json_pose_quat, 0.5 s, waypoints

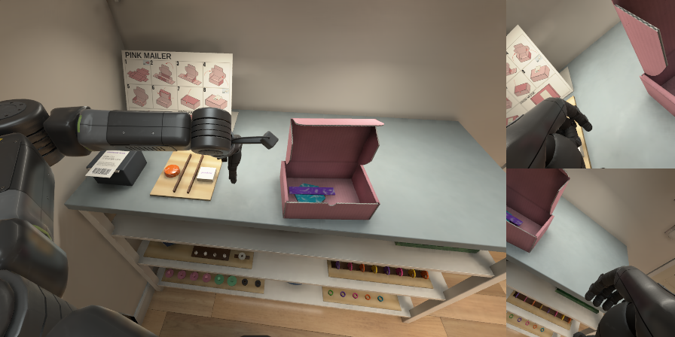R 368 -328 1051, 8 2 -100, 98 17 8, 44, tips 15 17 124, 21 77 126, 4 76 125, -12 77 122, -27 79 109. L 449 241 981, 0 0 -100, -95 -31 0, 36, tips 15 -12 124, 15 -82 125, 7 -43 74, -10 -40 66, -21 -39 59. Base. Head 23 44. Camera 78 31 1412, 65 28 -71, 39 -92 -1
{"right": {"position": [0.368, -0.328, 1.051], "rotation": [0.025, 0.642, 0.766, 0.033], "gripper": 0.044, "thumb": [0.015, 0.017, 0.124], "index": [0.021, 0.077, 0.126], "middle": [0.004, 0.076, 0.125], "ring": [-0.012, 0.077, 0.122], "little": [-0.027, 0.079, 0.109]}, "left": {"position": [0.449, 0.241, 0.981], "rotation": [0.000, 0.810, -0.586, 0.001], "gripper": 0.036, "thumb": [0.015, -0.012, 0.124], "index": [0.015, -0.082, 0.125], "middle": [0.007, -0.043, 0.074], "ring": [-0.010, -0.040, 0.066], "little": [-0.021, -0.039, 0.059]}, "base": [0.000, 0.000, 0.000], "head": [0.395, 0.769]}

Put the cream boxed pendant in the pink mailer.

{"right": {"position": [0.368, -0.327, 1.052], "rotation": [0.026, 0.641, 0.766, 0.033], "gripper": 0.045, "ring": [-0.012, 0.076, 0.121]}, "left": {"position": [0.484, 0.369, 0.946], "rotation": [-0.002, 0.800, -0.601, 0.001], "gripper": 0.046, "thumb": [0.015, -0.004, 0.124], "index": [0.015, -0.088, 0.125]}}
